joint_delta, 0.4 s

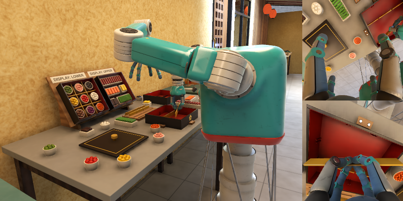R joints 81 69 -82 138 85 -78 33, 314 -225 854, 0 0 -100, 60 80 0, 4, tips 0 -8 122, 8 0 122, 0 9 121, -9 0 121. L joints 107 20 -62 77 -78 103 -8, 417 -40 1052, 0 0 -100, 0 -100 0, 126, tips 0 73 123, 73 0 123, 0 -73 123, -73 0 123. Torso joints 372. Base. Camera 12 892 1188, 37 -90 -24, -93 -37 -4

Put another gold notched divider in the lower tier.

R477497494499470507591496t500512493i485500491m500485491r515500491 B500500500
